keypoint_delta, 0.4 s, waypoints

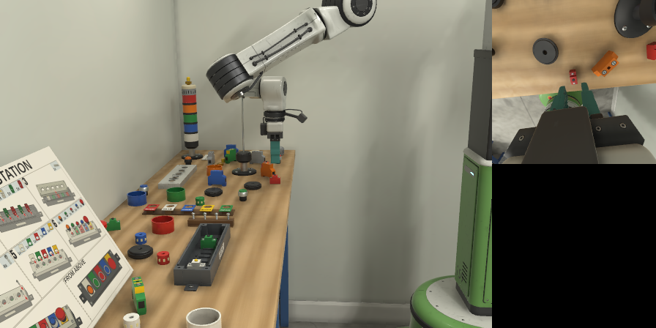R 84 375 1632, 0 100 0, 4 0 100, 29. Base. Camera 459, -1 23 97, 100 3 0

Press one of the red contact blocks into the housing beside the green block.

R498561500499501499502501499
